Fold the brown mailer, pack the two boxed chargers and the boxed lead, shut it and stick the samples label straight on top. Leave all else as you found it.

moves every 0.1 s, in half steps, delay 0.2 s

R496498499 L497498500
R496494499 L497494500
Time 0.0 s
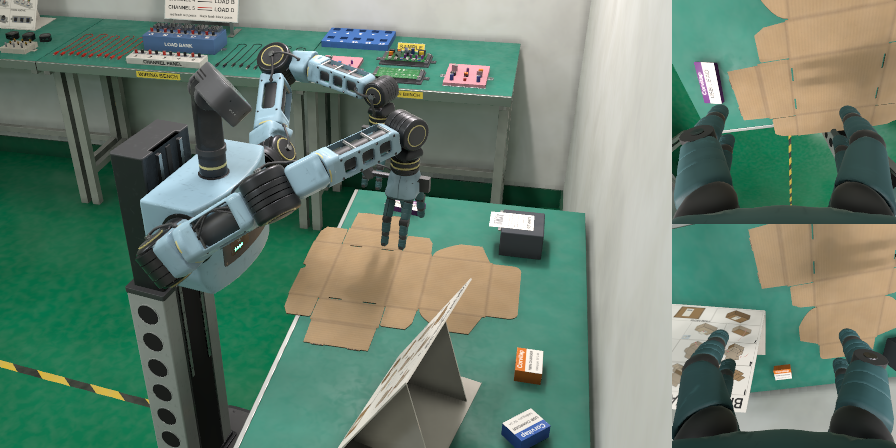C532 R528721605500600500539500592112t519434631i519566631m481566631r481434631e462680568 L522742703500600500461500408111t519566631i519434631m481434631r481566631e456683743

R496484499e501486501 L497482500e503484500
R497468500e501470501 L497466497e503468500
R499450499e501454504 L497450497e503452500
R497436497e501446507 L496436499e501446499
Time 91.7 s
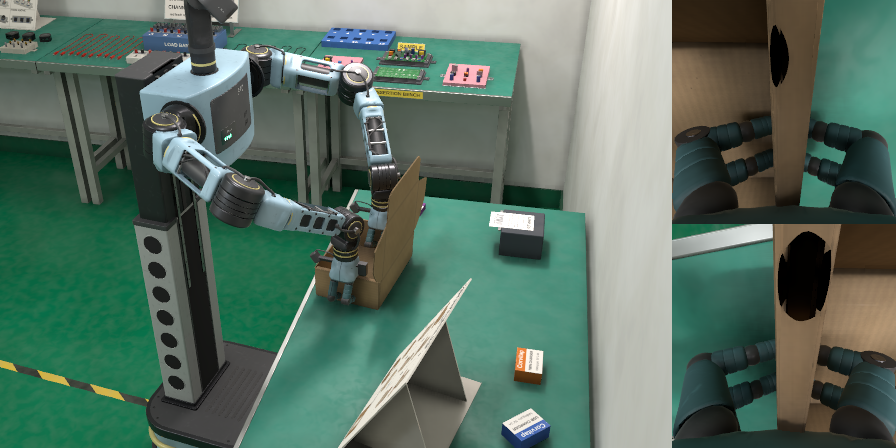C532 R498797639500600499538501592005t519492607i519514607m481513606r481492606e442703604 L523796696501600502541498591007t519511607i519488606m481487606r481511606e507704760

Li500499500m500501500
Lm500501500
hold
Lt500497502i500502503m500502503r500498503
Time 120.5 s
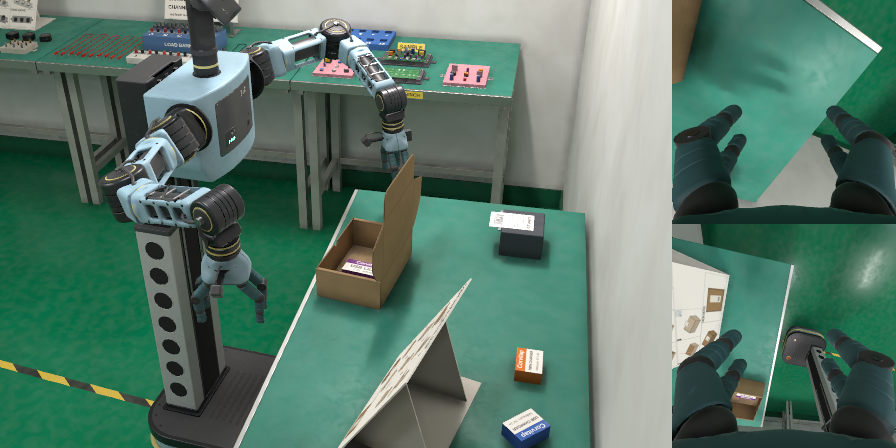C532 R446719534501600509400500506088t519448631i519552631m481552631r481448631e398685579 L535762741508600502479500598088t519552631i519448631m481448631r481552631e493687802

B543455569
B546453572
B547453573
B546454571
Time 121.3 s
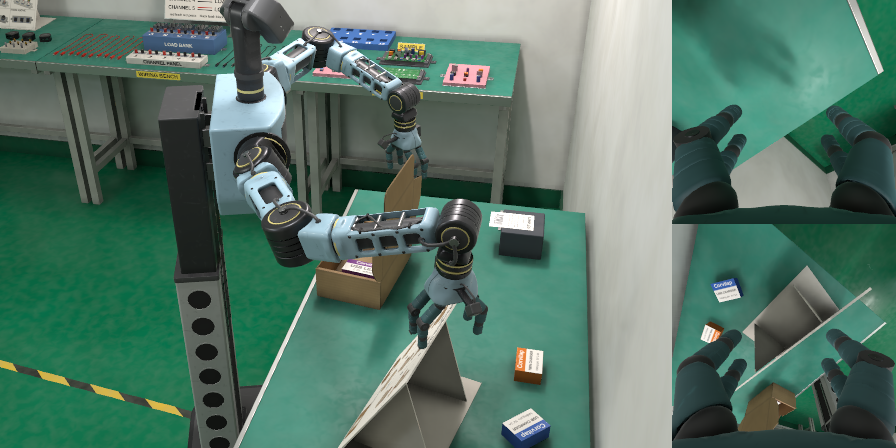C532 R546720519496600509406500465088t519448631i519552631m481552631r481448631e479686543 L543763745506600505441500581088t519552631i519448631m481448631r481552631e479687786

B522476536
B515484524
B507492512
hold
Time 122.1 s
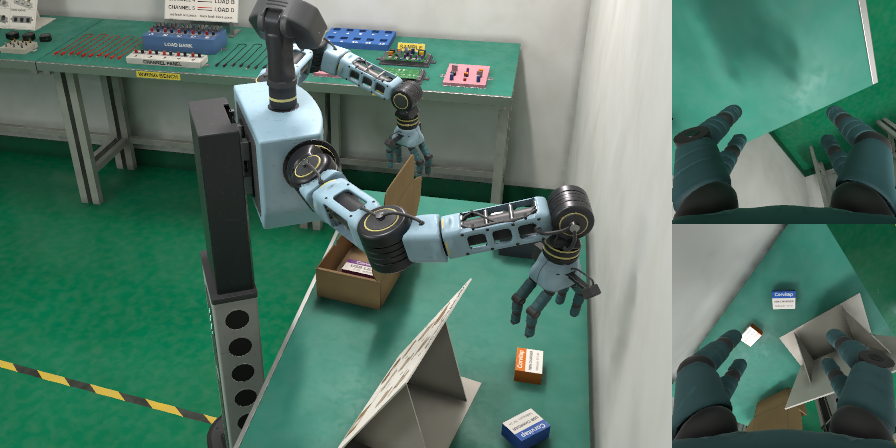C532 R584720526496600508413500450088t519448631i519552631m481552631r481448631e515686538 L544762749506600506429500570088t519552631i519448631m481448631r481552631e475687778

hold
hold
hold
hold
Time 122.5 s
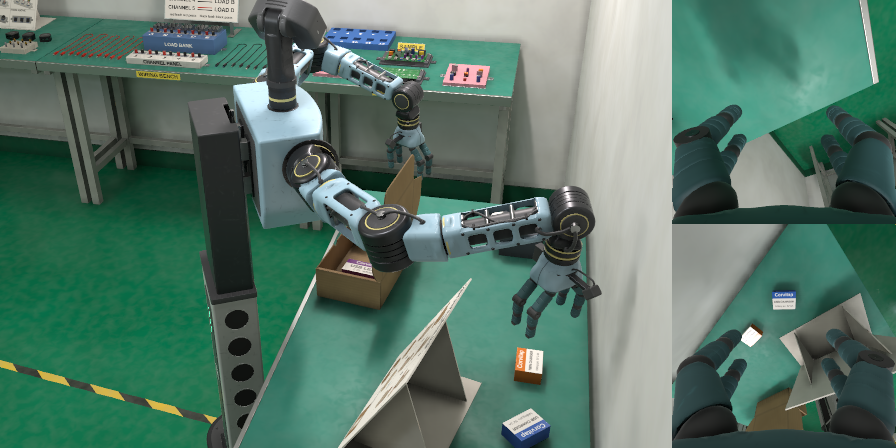C532 R585720526495600508413500450088t519448631i519552631m481552631r481448631e515686538 L545763749505600506429500570088t519552631i519448631m481448631r481552631e475687778

hold
hold
R499548501
R499598501
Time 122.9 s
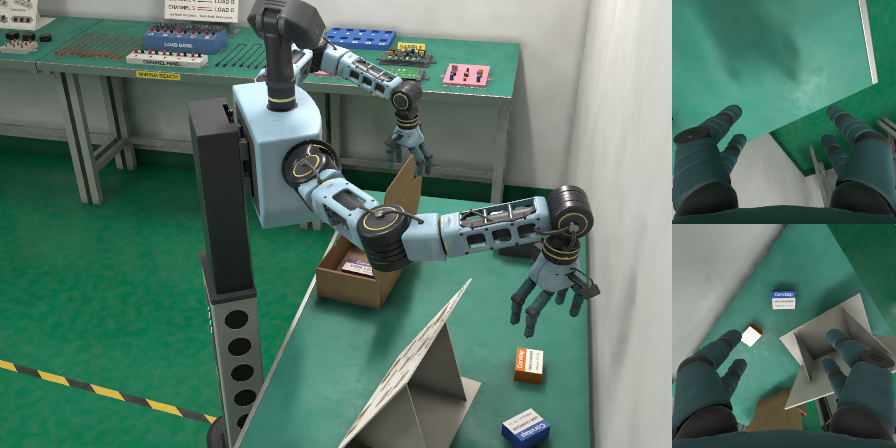C532 R585720526496600508413500450088t519448631i519552631m481552631r481448631e515686538 L544762749506600506429500570088t519552631i519448631m481448631r481552631e475687778

R499636499
R500650500
R500654500
R500654500
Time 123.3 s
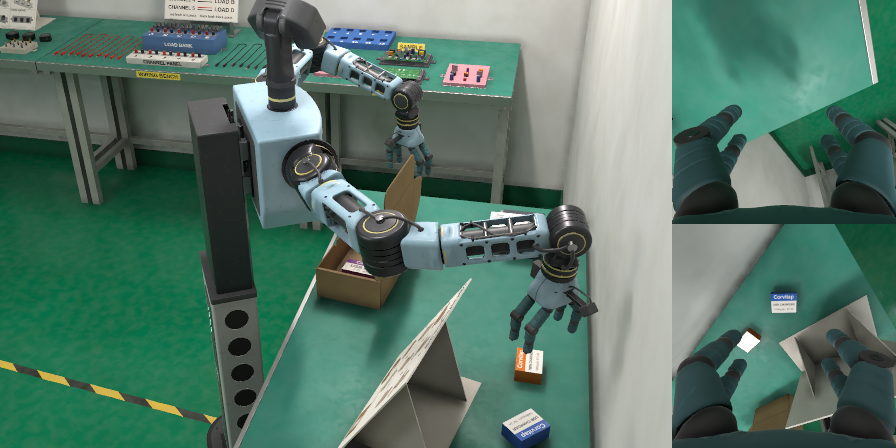C532 R585732526495600507413499450088t519448631i519552631m481552631r481448631e513688537 L544762749506600506429500570088t519552631i519448631m481448631r481552631e475687778

R500654500
R499646499
R497606500
R497558500
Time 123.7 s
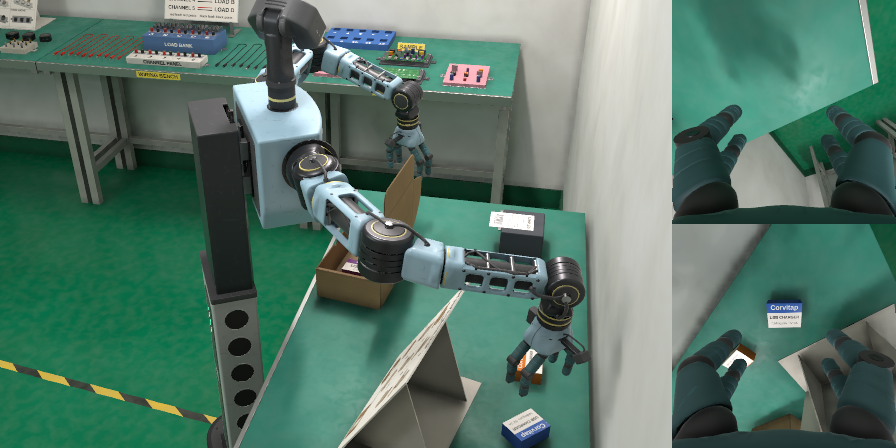C532 R586758526494600508414499450088t519448631i519552631m481552631r481448631e514692538 L545762749506600506429500570088t519552631i519448631m481448631r481552631e475687778

hold
hold
hold
hold
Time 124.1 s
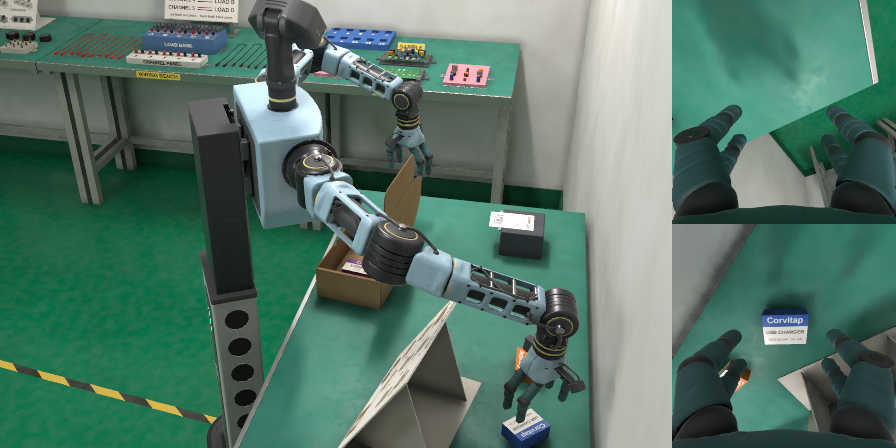C532 R586771526495600508413500450088t519448631i519552631m481552631r481448631e517694539 L545762749506600506429500570088t519552631i519448631m481448631r481552631e475687778

hold
hold
R499500501
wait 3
R494528506494500497500
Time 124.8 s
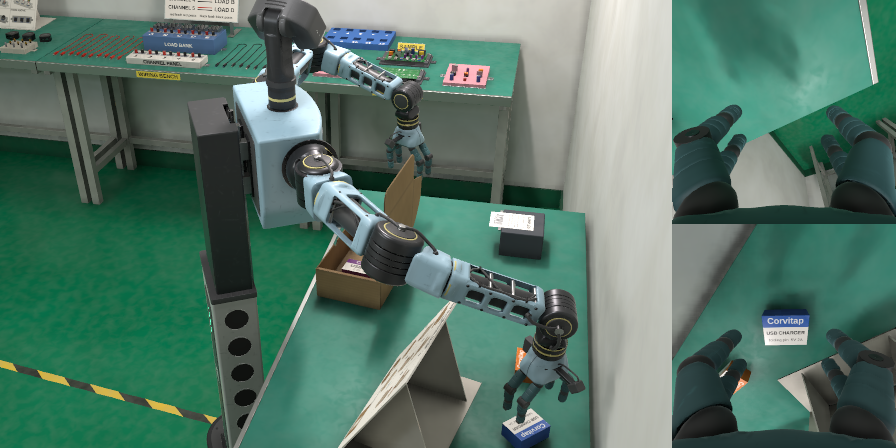C532 R586771526495600508413500450088t519448631i519552631m481552631r481448631e517694539 L544762749506600506429500570088t519552631i519448631m481448631r481552631e475687778

R489560511490498493500
R487586513486498492500
R486592511489500492500e513510504
R490584507
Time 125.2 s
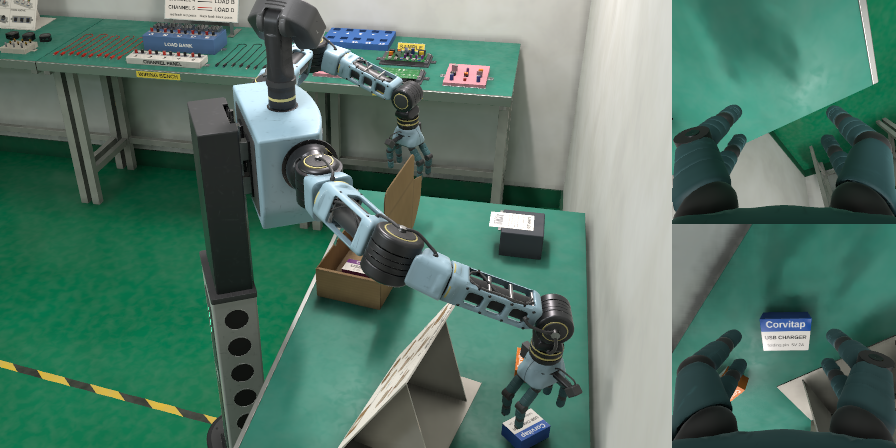C532 R585777527497600504414500450088t519448631i519552631m481552631r481448631e517694539 L544762749506600506429500570088t519552631i519448631m481448631r481552631e475687778

R493568504496500496500
R496544501
hold
hold
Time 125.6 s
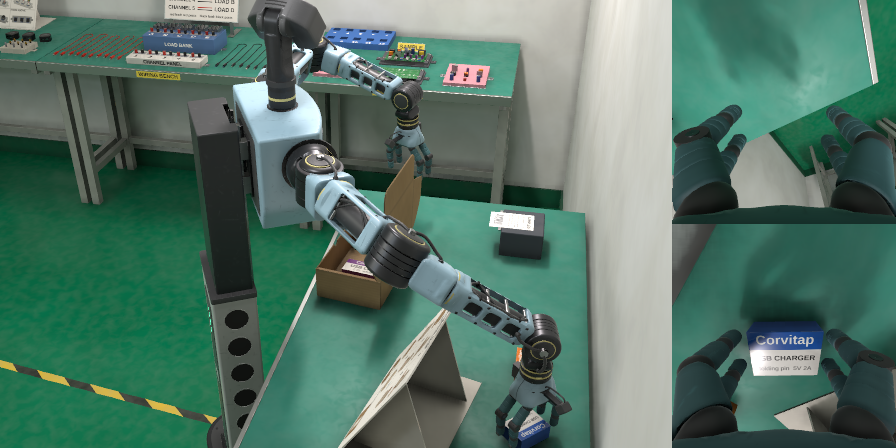C532 R584791528500600500414500450088t519448631i519552631m481552631r481448631e519696540 L545763749506600506429500570088t519552631i519448631m481448631r481552631e475687778

Rt500506500i500494500m500493500r500506500
R499498501t500503501i500495501m500494501r500505501
Rt500515500i500477500m500477500r500523500
Rt500504500i500495500m500495500r500505500
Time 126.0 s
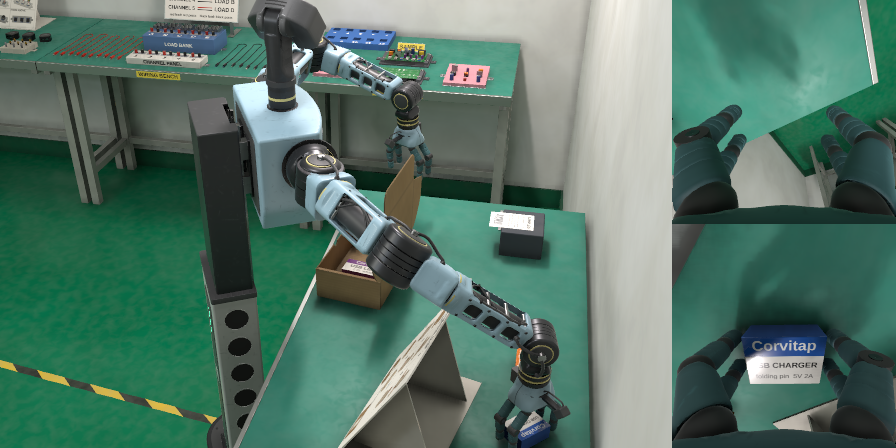C532 R584793528500600500414500449083t519451631i519550631m481549631r481450631e520697541 L544762749506600506429500570088t519552631i519448631m481448631r481552631e475687778

Rt500503499i500497499m500502499r500498499
Rt500510499i500483498m500482498r500518498
Rt500524497i500462492m500461491r500539492
Rt500534493i500448482m500448482r500552483
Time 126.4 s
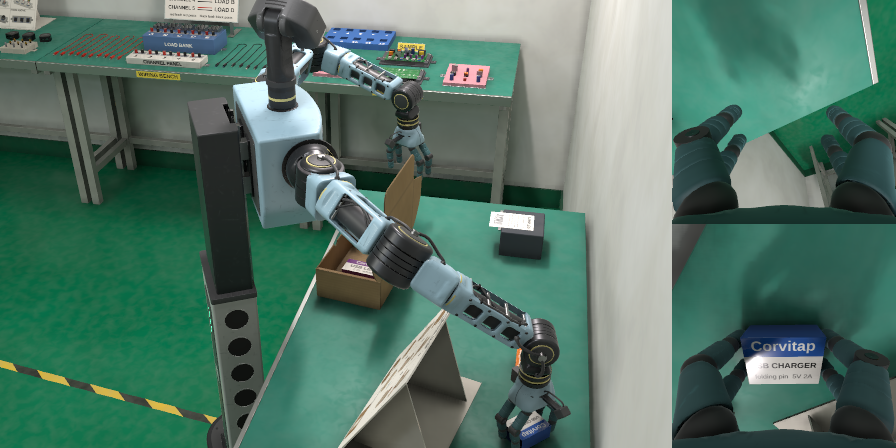C532 R584793528500600500414500449072t519455631i519544631m481544631r481455631e520697541 L545763749506600506429500570088t519552631i519448631m481448631r481552631e475687778

Rt500528495i500456487m500456487r500544488
Rt500521497i500465492m500465492r500535492
Rt500514499i500475496m500475496r500526496
Rt500509500i500483498m500482498r500518498
Rt500506500i500487499m500487499r500513499
Rt500506501i500489500m500489500r500512500
Ri500488500m500488500r500514500
R497468500t500511500i500483499m500483499r500519499 L527492501
R497416500t500516499i500474496m500474496r500527497 L576478502
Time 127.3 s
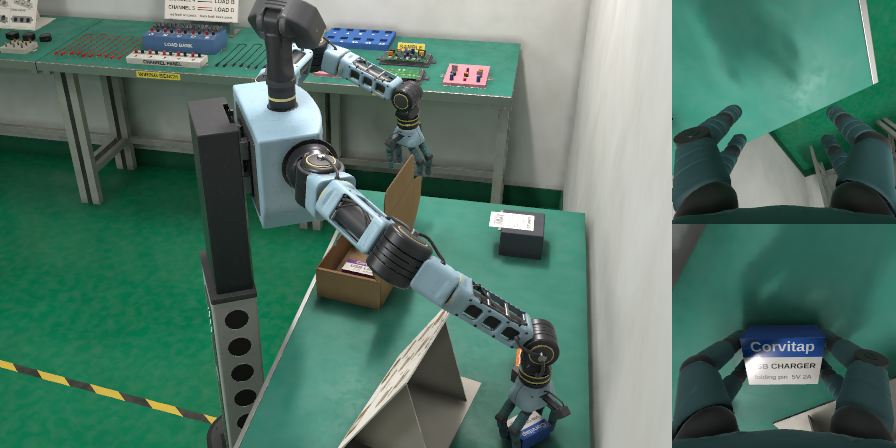C532 R584793528500600500414500449069t519456631i519542631m481542631r481456631e520697541 L545762749506600506429500570088t519552631i519448631m481448631r481552631e475687778

R499368501500492500500t500521497i500466493m500467493r500534493 L624466501
R499342501501480501500t500520498i500467494r500533494 L651458500
R499332501501458501500t500518498i500471495m500471495r500530495 L634462497500498497500
R497328500501432501500t500514499i500475496m500475496r500524497 L586476498
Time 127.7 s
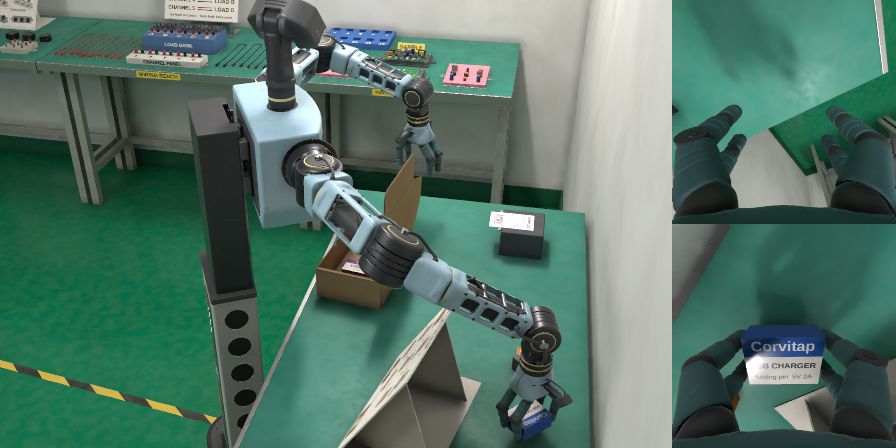C532 R584782528501600500414500449068t519457631i519541631m481541631r481457631e515695538 L554760749505600506429499570088t519552631i519448631m481448631r481552631e483686775

R496326501500410500500t500511500i500479498m500479498r500520498 Le532496476
R493324501499398501500t500510500i500482498m500482498r500518498 L510494501
R492326509499392501500t500509500i500484499m500483499r500516499
R490330518500392503500t500511499i500482498m500482498r500519498
